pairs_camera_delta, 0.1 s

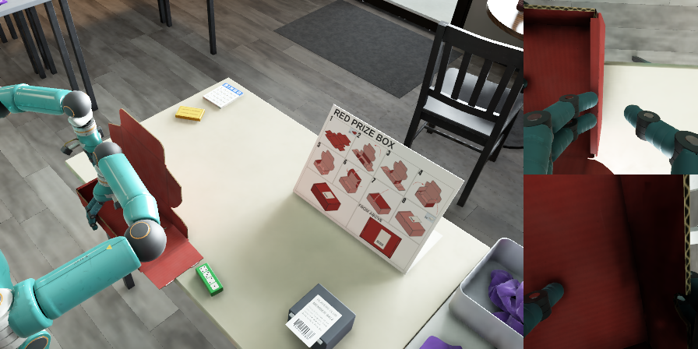R -436 124 1391, -16 74 65, -83 26 -50, 90, tips 0 -55 141, 12 54 147, -12 50 146. L -488 -21 1433, 1 70 71, -68 -52 52, 26, tips 0 22 145, 12 -21 149, -12 -22 147. Base. Camera 1913, 2 -70 -72

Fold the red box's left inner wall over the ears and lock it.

R: position x=+1 y=+9 z=+6 rotation rx=-1.6 ry=-1.0 rz=+1.3 grip=-18 thumb thumb_x=+0 thumb_y=+10 thumb_z=+5 index index_x=+0 index_y=+0 index_z=+0 middle middle_x=+0 middle_y=+0 middle_z=+0 | L: position x=+1 y=+1 z=+1 rotation rx=+0.2 ry=-0.1 rz=+0.1 grip=+1 thumb thumb_x=+0 thumb_y=+0 thumb_z=+0 index index_x=+0 index_y=-3 index_z=+0 middle middle_x=+0 middle_y=-1 middle_z=+0 | base forward=+0 left=+0 turn_left=+0.0
